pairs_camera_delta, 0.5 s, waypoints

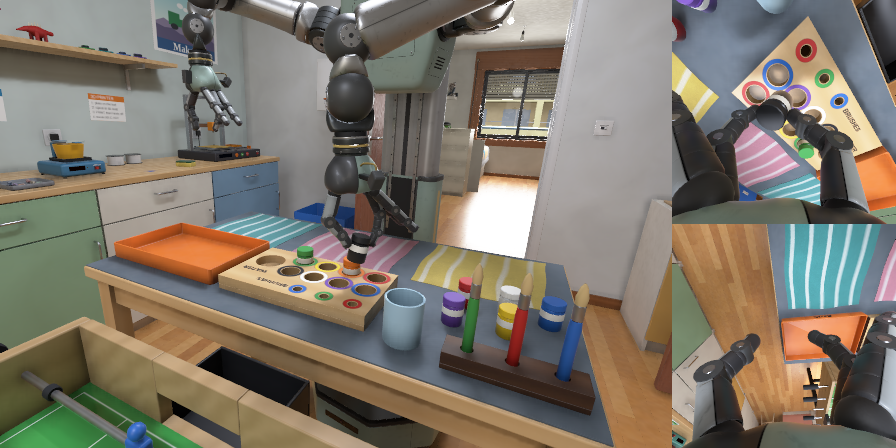R -356 -271 963, -2 96 28, 88 15 -44, 56, tips 0 -38 145, 23 99 132, 0 36 147, -23 99 132. L 30 26 617, 4 96 29, -95 13 -29, 29, tips 0 12 144, 23 -106 126, 0 -35 150, -23 -106 126. Base. Camera 318, 2 -96 -29

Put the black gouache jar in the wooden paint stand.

R: position x=-1 y=+0 z=+1 grip=+1 thumb thumb_x=+0 thumb_y=-1 thumb_z=+0 index index_x=+0 index_y=+4 index_z=-4 middle middle_x=+0 middle_y=+0 middle_z=+0 ring ring_x=+0 ring_y=+4 ring_z=-4 | L: position x=-114 y=-8 z=+53 rotation rx=+0.0 ry=+0.0 rz=+0.1 grip=-15 thumb thumb_x=+0 thumb_y=-9 thumb_z=-4 index index_x=+0 index_y=-1 index_z=-1 middle middle_x=+0 middle_y=+13 middle_z=-2 ring ring_x=+0 ring_y=-1 ring_z=-1 | base forward=+0 left=+0 turn_left=+0.0
